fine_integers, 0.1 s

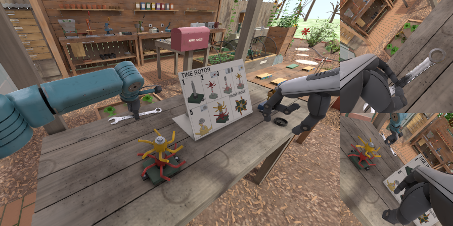R 423 -285 252, 5 -3 -100, 77 63 2, 27, tips 15 18 125, 15 76 126, 7 43 74. L 657 107 112, -8 -2 -100, -93 -37 8, 4, tips 18 -32 107, 19 -59 107, 6 -45 63. Base. Head -4 35. Camera 180 -6 461, 82 -5 -57, -6 -100 0
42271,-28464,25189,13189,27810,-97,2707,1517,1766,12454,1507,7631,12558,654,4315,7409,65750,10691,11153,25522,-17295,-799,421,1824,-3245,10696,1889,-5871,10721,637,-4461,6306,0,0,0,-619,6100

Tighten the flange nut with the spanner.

43269,-27818,24793,8967,29121,-54,2714,1527,1748,12455,1510,7639,12556,651,4315,7419,63414,7931,14458,24470,-18355,-1226,0,1869,-3674,10376,1920,-5401,10494,637,-4463,6296,1,3,1,-619,6100
